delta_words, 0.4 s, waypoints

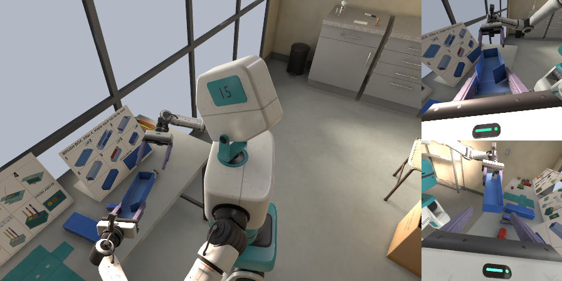R -272 933 821, -18 32 -93, -98 -1 19, 110. L -303 921 601, 10 39 91, 99 -3 -10, 72. Base. Camera 1919, 0 69 73, 100 0 0

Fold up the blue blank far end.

R right 5 up 4 near 7 tipnear 3 ccw 1 L down 9 away 1 tipaway 15 cw 3 close 8 B500500500
